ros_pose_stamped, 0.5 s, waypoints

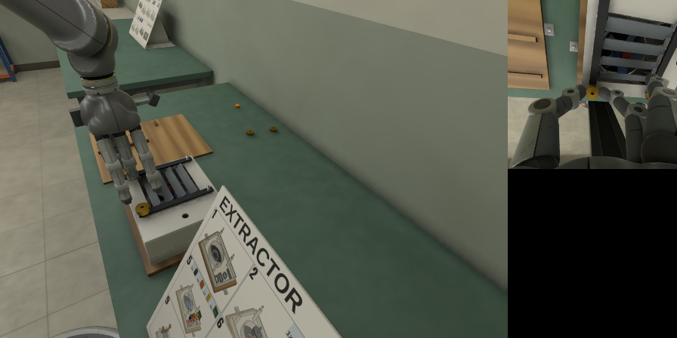R 410 142 112, 1 -8 -100, 0 -100 8, 20, tips 0 -23 175, 30 99 175, 0 20 178, -30 96 176. Base. Camera 344 -406 511, 48 62 -63, 81 -58 5
pose: {position: {x: 0.4102, y: 0.1419, z: 0.1116}, orientation: {x: 0.999, y: 0.001, z: 0.003, w: 0.041}}
gripper: {position: 0.0198}
thumb: {thumb_x: 0.0000, thumb_y: -0.0226, thumb_z: 0.1754}
index: {index_x: 0.0303, index_y: 0.0994, index_z: 0.1749}
middle: {middle_x: 0.0000, middle_y: 0.0204, middle_z: 0.1777}
ring: {ring_x: -0.0303, ring_y: 0.0961, ring_z: 0.1756}
base: {forward: 0.0000, left: 0.0000, turn_left: 0.000}

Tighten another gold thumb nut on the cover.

pose: {position: {x: 0.4084, y: 0.1423, z: 0.1115}, orientation: {x: 0.994, y: -0.100, z: -0.005, w: 0.043}}
gripper: {position: 0.0041}
thumb: {thumb_x: 0.0000, thumb_y: -0.0034, thumb_z: 0.1674}
index: {index_x: 0.0303, index_y: 0.0993, index_z: 0.1750}
middle: {middle_x: 0.0000, middle_y: -0.0109, middle_z: 0.1637}
ring: {ring_x: -0.0303, ring_y: 0.0962, ring_z: 0.1755}
